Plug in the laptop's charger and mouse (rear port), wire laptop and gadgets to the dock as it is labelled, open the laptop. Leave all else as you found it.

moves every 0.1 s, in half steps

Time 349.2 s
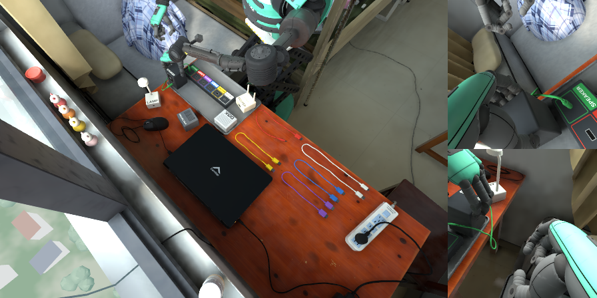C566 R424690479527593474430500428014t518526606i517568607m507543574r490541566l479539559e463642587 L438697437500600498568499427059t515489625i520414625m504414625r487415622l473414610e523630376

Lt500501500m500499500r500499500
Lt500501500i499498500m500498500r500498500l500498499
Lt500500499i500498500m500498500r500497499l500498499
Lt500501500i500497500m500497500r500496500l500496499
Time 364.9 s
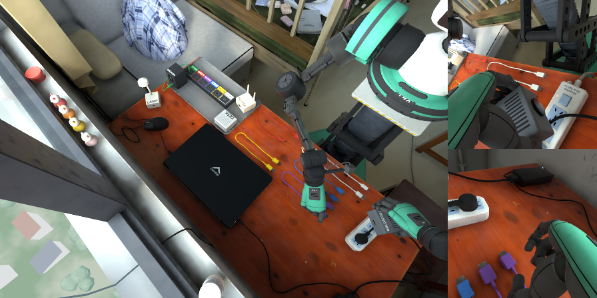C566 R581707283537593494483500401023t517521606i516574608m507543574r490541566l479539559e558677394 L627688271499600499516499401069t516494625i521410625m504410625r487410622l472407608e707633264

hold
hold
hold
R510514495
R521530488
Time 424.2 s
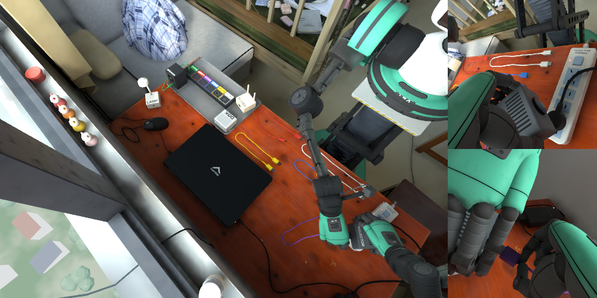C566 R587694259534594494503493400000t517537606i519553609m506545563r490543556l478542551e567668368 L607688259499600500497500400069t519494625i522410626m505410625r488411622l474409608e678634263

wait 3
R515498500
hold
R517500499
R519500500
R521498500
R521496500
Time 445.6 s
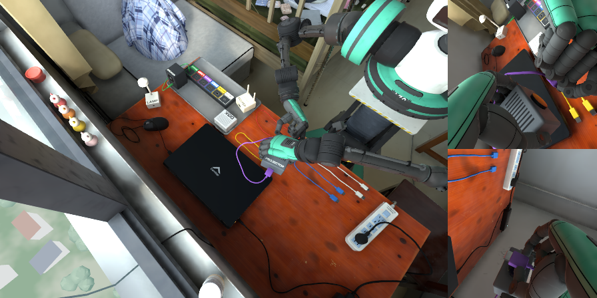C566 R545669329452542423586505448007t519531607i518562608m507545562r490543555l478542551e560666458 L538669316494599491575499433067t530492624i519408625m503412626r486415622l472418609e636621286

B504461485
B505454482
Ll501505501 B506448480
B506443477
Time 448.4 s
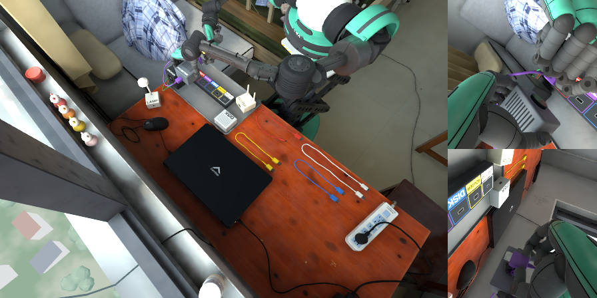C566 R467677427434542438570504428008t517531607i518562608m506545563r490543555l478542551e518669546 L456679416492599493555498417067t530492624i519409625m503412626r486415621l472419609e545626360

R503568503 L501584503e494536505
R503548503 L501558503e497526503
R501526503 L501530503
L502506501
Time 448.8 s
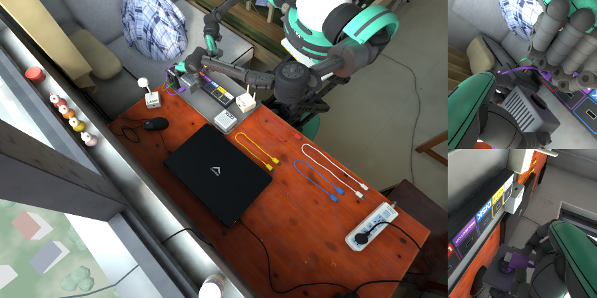C566 R467688428434542438570504428007t516531607i518562608m506545563r490543555l478542551e522673545 L456693417493599493555498417067t531492624i519409625m503412626r486415621l472419609e544632361

R502500501
hold
L500496500
hold
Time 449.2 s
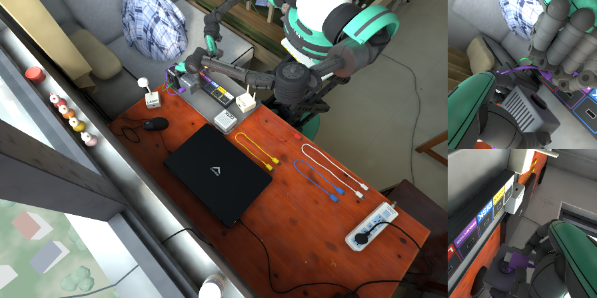C566 R467688428434542438570504428007t516531607i518562608m506545563r490543555l478542551e523673545 L456693417492599493555498417067t530492624i519409625m503412626r486415621l472419609e544632360

R500504500498500499500
R498514499496500499500
R499526497492498500500
R497536497490498499500
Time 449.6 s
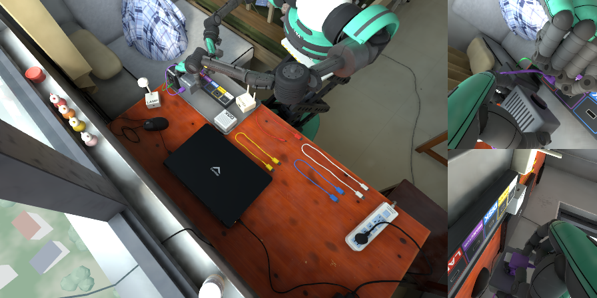C566 R467691428434541436570502429007t516531607i518562608m506545563r490543555l478542551e524675544 L456693417492599493555498417067t530492624i519409625m503412626r486415621l472419609e544632360

R497542497490498499500
R497542497490498499500
R499538497492498500500
R500530500
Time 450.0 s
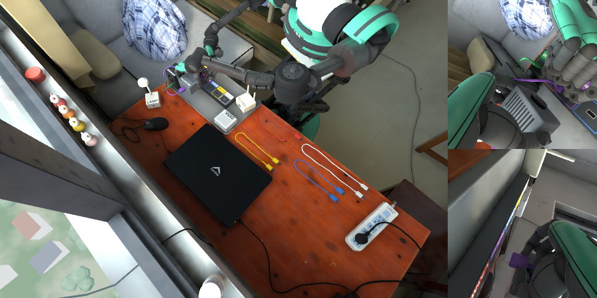C566 R466701427436536433571496430007t516531607i518562608m506545563r490543555l478542551e530682541 L456693417492599493555498417067t530492624i519409625m503412626r486415621l472419609e544632360

R502518501
hold
Rt501507497
R500500500
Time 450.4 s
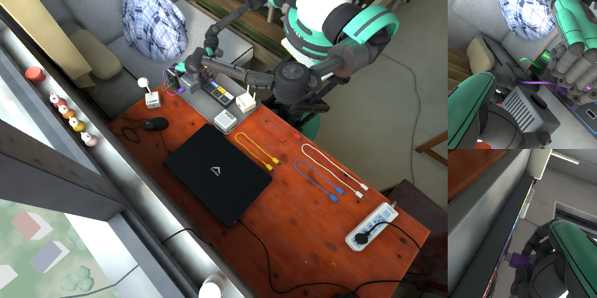C566 R466702427436536433571496430008t517531607i518562608m506545563r490543555l478542551e531683540 L456693417492599493555498417067t530492624i519409625m503412626r486415621l472419609e544632360

hold
hold
R499500502497502501500
R499502502497504503500
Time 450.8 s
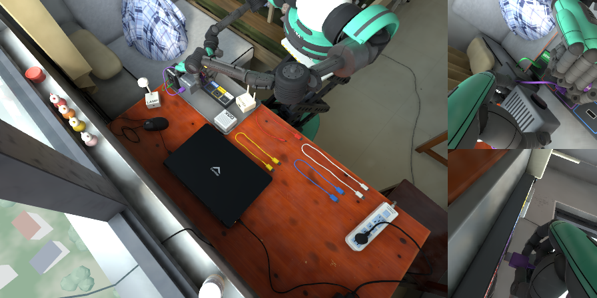C566 R465703427435535433570495429008t517531607i518562608m506545563r490543555l478542551e531683540 L456693417492599493555498417067t530492624i519409625m503412626r486415621l472419609e544632360

R502504501
R502504501
R500504500
R500504500
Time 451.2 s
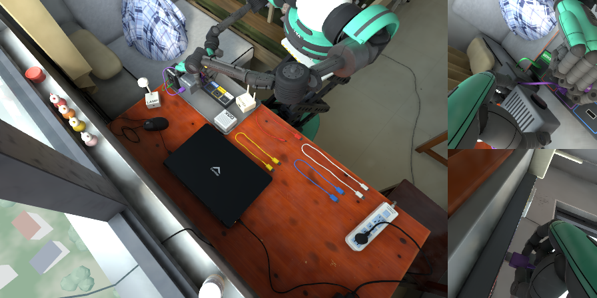C566 R466703427434534433570496429008t517531607i518562608m506545563r490543555l478542551e532684539 L456693417492599493555498417067t530492624i519409625m503412626r486415621l472419609e544632360

Rt501508496i502490494
R502504501t501510495i502488493
R502506501500496500500t502512494i503487492
Rt502514493i503485491
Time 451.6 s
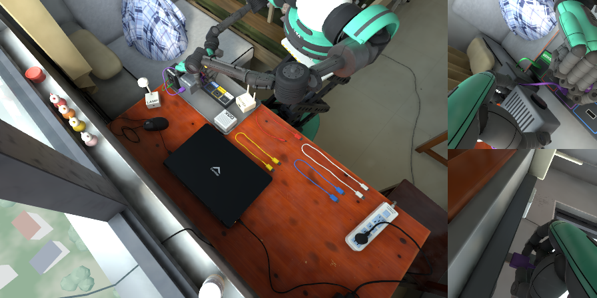C566 R466704427435534433570496429007t516531606i518562608m506545563r490543555l478542551e532684539 L456693417492599493555498417067t530492624i519409625m503412626r486415621l472419609e544632360

R499506502501496498500t503516492i504484490
R499506502501500498500t503517491i504482488
R500506500502506501500
R501506498502508501500i504482489
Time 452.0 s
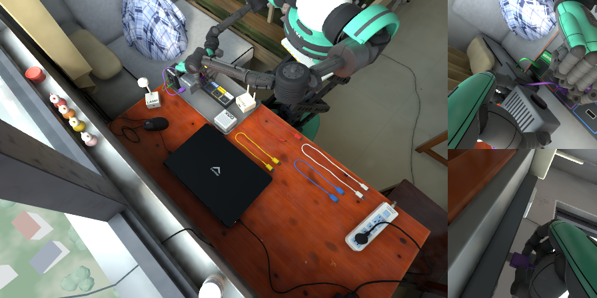C566 R466704427434535434570496428007t517531606i518562608m506545563r490543555l478542551e532684539 L456693417492599493555498417067t530492624i519409625m503412626r486415621l472419609e544632360

R501508498
R501508498500500500500
R502508501500496500500
R501500498500500500500
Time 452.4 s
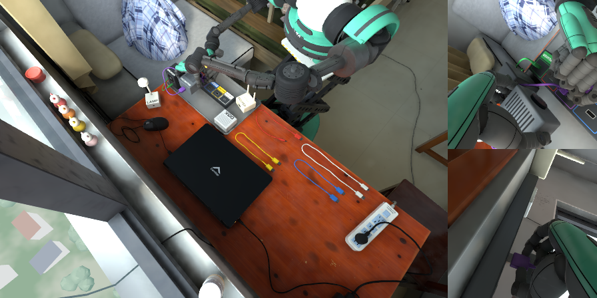C566 R466704427434534434570496428007t516531606i518562608m506545563r490543555l478542551e533684539 L456693417492599493555498417067t530492624i519409625m503412626r486415621l472419609e544632360

hold
hold
hold
hold
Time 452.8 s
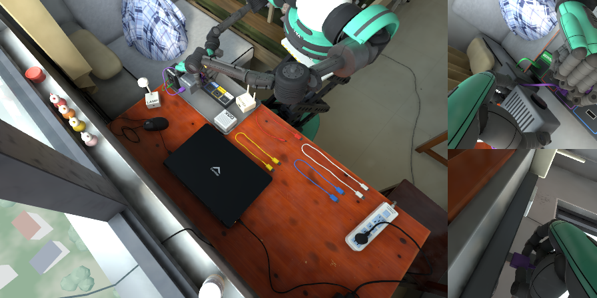C566 R466704427433535434569496428007t516531606i518562608m506545563r490543555l478542551e532684539 L456693417492599493555498417067t530492624i519409625m503412626r486415621l472419609e544632360

hold
R501502498500498500500t505525485i506476482r500500501
R503502499500496500500t506529481i507473478
R502502501500496500500t506531480i507472477
R500504500500496500500
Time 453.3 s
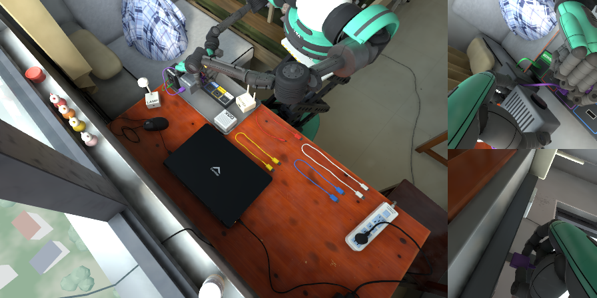C566 R466704427434535433570496429007t516531607i518562608m506545563r490543556l478542551e532684539 L456693417492599493555498417067t530492624i519409625m503412626r486415621l472419609e544632360

R501504498500496500500
R503506499501496498500
R500508500501496498500
R500508500500496500500
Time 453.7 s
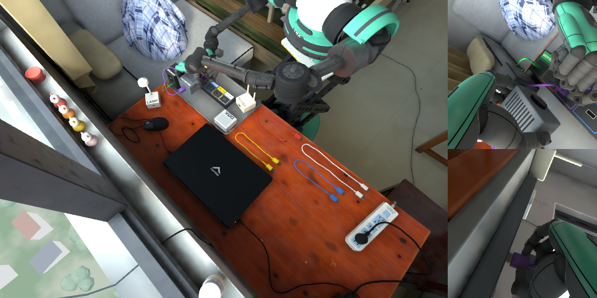C566 R466704427436535431572496431007t516532607i518562608m506545563r490543556l478542551e532684539 L456693417492599493555498417067t530492624i519409625m503412626r486415621l472419609e544632360

hold
R503510499500502500500
hold
R501510498501502498500
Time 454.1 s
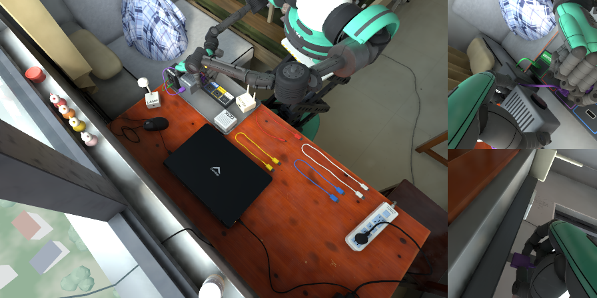C566 R466704427436534431572496431007t515532607i518563608m506545563r490543556l478542551e532685538 L456693417492599493555498417067t530492624i519409625m503412626r486415621l472419609e544632360

R498510499501498498500
R497510501500496500500
R500512500
hold
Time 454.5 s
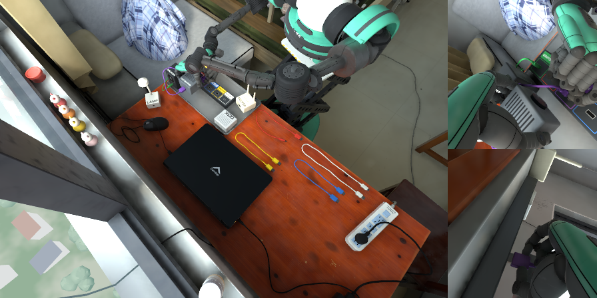C566 R466704427437534431573496432006t515533607i518563608m506545563r490543556l478542551e532685538 L457693417492599493555498417067t530492624i519409625m503412626r486415621l472419609e544632360

hold
hold
hold
R502506501501500498500
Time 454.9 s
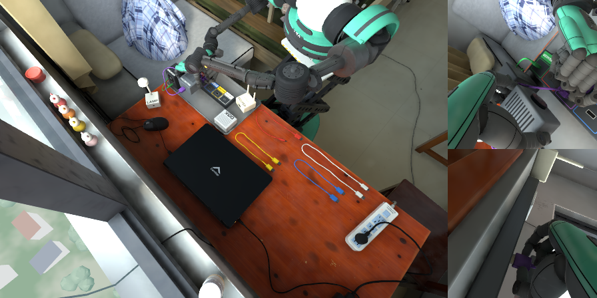C566 R466705427437534431573496432006t515533607i518563608m506545563r490543556l478542551e532685538 L456693417492599493555498417067t531492624i519409625m503412626r486415621l472419609e544632360

R502504501499502497500
R501504503
R501504503499502497500
R501506503499502497500
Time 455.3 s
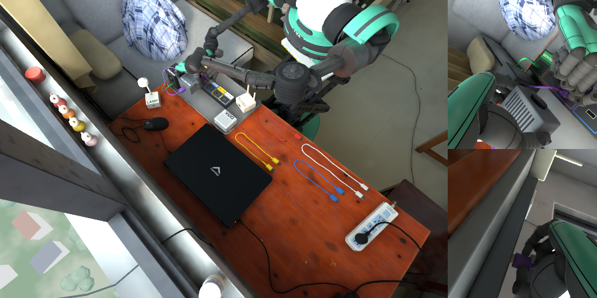C566 R466705427436535431572494431006t515533607i518563608m506545563r490543556l478542551e533685538 L456693417492599493555498417067t530492624i519409625m503412626r486415621l472419609e544632360

R502506501499504497500
hold
R504506501499502497500
R503506499499502497500t508529479r499500499
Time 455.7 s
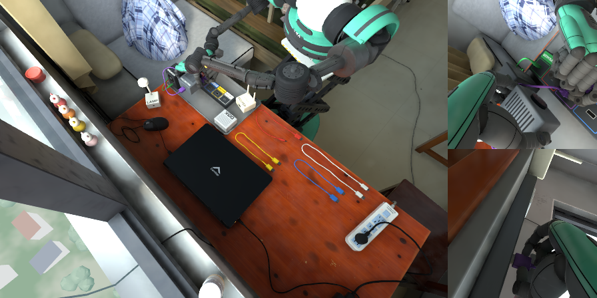C566 R466705427435535432570492429006t515533607i518563608m506545563r490543556l478542551e533686538 L456693417492599493555498417067t530492624i519409625m503412626r486415621l472419609e544632360

R503506499498504499500
R502504501
R502504501500502500500
R502506501501502498500
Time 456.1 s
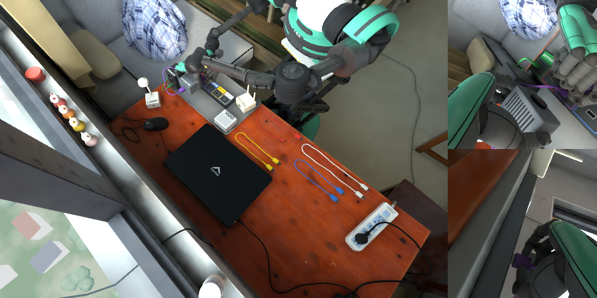C566 R465705427434534433569492428006t515533607i518563608m506545563r489543556l478542551e534686538 L456693417492599493555498417067t530492624i519409625m503412626r486415621l472419609e544632360

R502506501501504498500
hold
R503506499500502500500
R503506499500502500500t509530478
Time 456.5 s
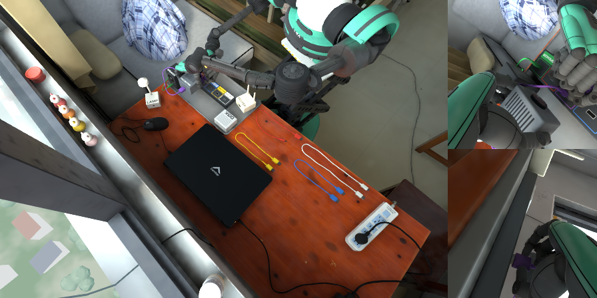C566 R465705427433534434567491427006t515533607i518563608m506545563r489543556l478542551e535686538 L456693417492599493555498417067t530492624i519409625m503412626r486415621l472419609e544632360

hold
hold
R504504501
R502502501501498498500
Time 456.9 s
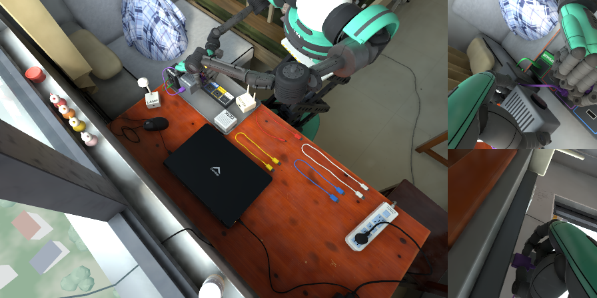C566 R465705427433534435567491426007t516532607i518563608m506545563r489543556l478542551e535686538 L456693417492599493555498417067t530492624i519409625m503412626r486415621l472419609e544632360

R502500501
R502498501500498500500
hold
hold
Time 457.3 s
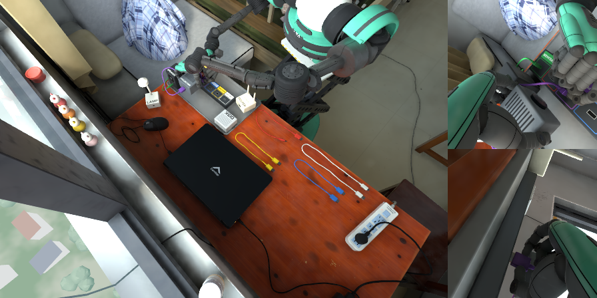C566 R465705428434535434568492427007t518532607i518563608m506545563r489543556l478542551e534685538 L456693417493599493555498417067t530492624i519409625m503412626r486415621l472419609e544632360

hold
Rt505527481i506474482m500500499
Rt504523485i505477486m500501499r500501499l500500499
Rt504520488i504481489m500501498
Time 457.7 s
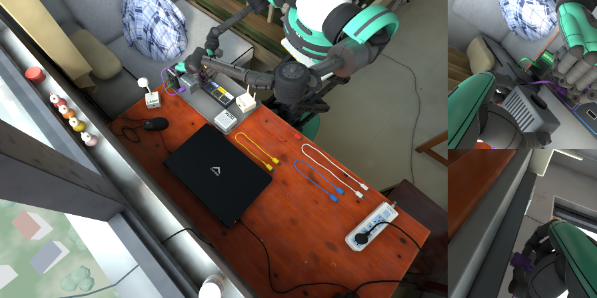C566 R465704428433534434568492427007t520531608i518561608m506545562r490543555l478542550e534685538 L456693417492599493555498417067t530492624i519409625m503412626r486415621l472419609e544632360

Rt503516491i503485492r500501498
R503500497t502512494i502490495
R503498497t502509495i501492496r500501500
R503496499t501508496i501494497m500500501r500500501l501500501
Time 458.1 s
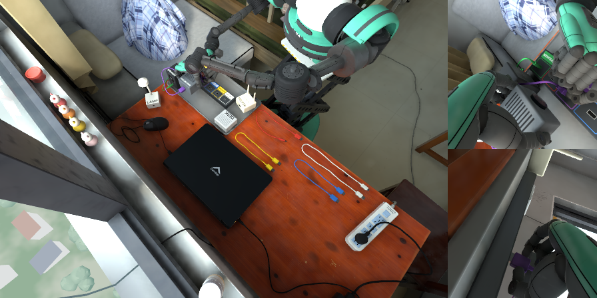C566 R465704427434535434568491427008t520530607i518561608m506546561r490544555l478542550e534685538 L456693417492599493555498417067t530492624i519409625m503412626r486415621l472419609e544632360

R503494499t501507496
Ri501495498
Rt500506497m500499501
Ri501496498
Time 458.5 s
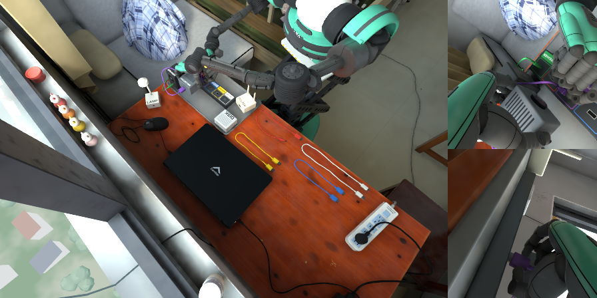C566 R465704427434535434568491427008t520530607i518561608m506545562r490544555l478542550e534685538 L456693417492599493555498417067t530492624i519409625m503412626r486415621l472419609e544632360

hold
Rt499504498i500497499
R502498501t500501500i500499500
R502500501t500499500i500501500
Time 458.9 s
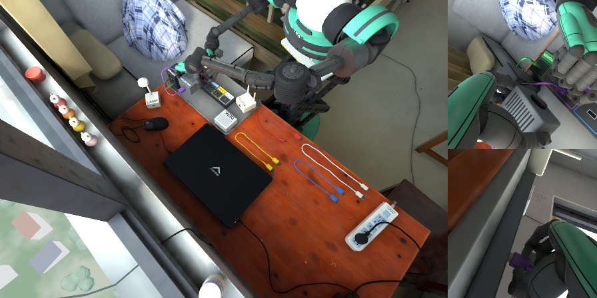C566 R465704427434534434568491427008t520530608i518561608m507545562r490544555l478542550e534685538 L456693417492599493555498417067t530492624i519409625m503412626r486415621l472419609e544632360

Rt500499500
R502502501t501498499i500502499
Rt500497500i499502500
Rt500496500i499504500
Rt500497500
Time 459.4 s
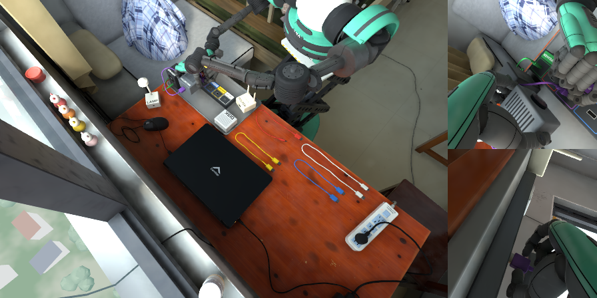C566 R466704427434535434568491427013t520527607i518564608m507545562r490544555l478542550e534686538 L456693417492599493555498417067t530492624i519409625m503412626r486415621l472419609e544632360

Rt499500499m500499505r500498504l500498504
Rt498501499i500501500m500498507r500497506l501497504
Rm500499509r500496505l500499504
R500496500r500499505l500500502
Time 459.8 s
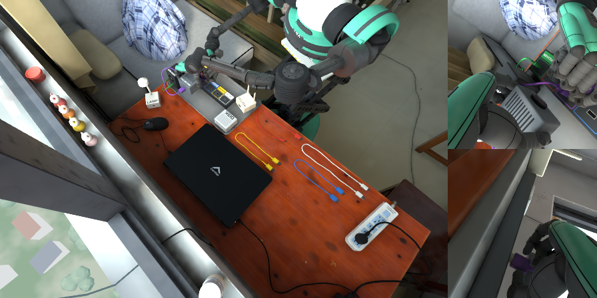C566 R466704427434535434568491427014t519526607i517567608m507543568r490541560l478540554e534686538 L456693417492599493555498417067t530492624i519409625m503412626r486415621l472419609e544632360

R498488499t499501500m500501504r500500504l500500502
R498480499
R495478496503500503500m500500502r500500502l501500502
R493480496505500506500r500500502
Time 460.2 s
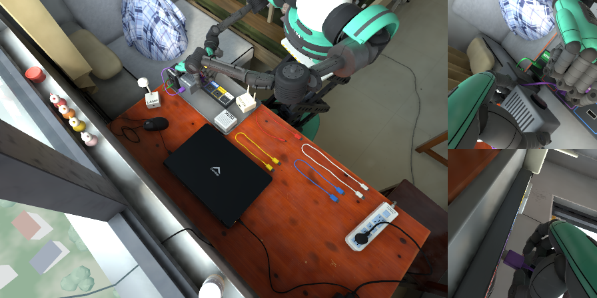C566 R465701427433535434568492427014t517527607i517567608m507544574r490540565l478540557e533684539 L456693417492599493555498417067t530492624i519409625m503412626r486415621l472419609e544632360

R497486497l500500502
hold
hold
Rl501500501
Rt500503500i500497500l501499501
